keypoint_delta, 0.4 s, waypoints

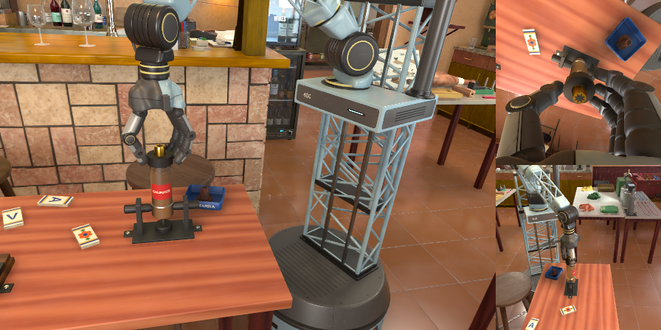R -185 348 757, 0 100 0, 85 0 53, 54, tips 0 -38 176, 30 35 178, 0 39 178, -30 35 177. Camera 570, 3 43 90, 100 -6 0

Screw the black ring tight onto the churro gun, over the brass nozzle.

R500500501506500550494500450t500514496i500493498m500488498r500493499
